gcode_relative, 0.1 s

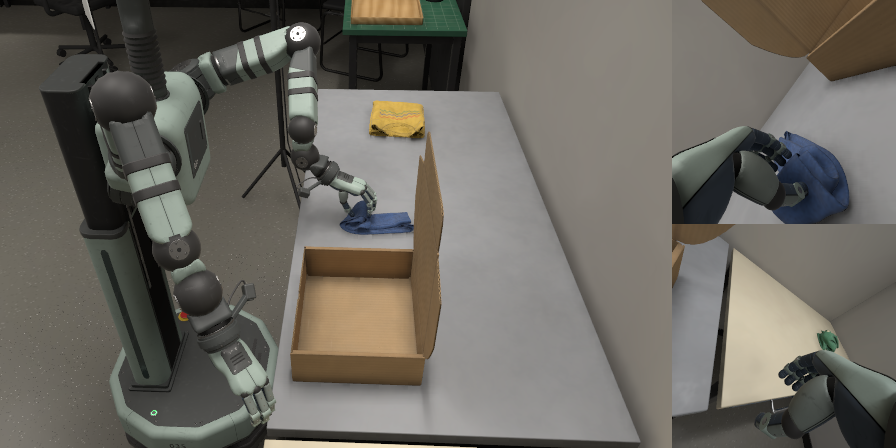R 336 -583 920, 0 1 -100, 69 -72 0, 50, tips 13 8 104, 17 70 105, 3 71 105, -11 71 102. L 504 43 818, 29 -6 -95, -94 18 -30, 33, tips 12 -16 104, 17 -62 105, 3 -62 105, -11 -63 102. Base. Camera 488 -1108 1702, -3 78 -63, 100 4 0

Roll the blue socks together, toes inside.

T2 G91 G1 X-1.4 Y0.0 Z0.9 A-0.4 B-1.4 C0.0 S24.3
T2 M100 (middle) 0.0 1.9 0.0
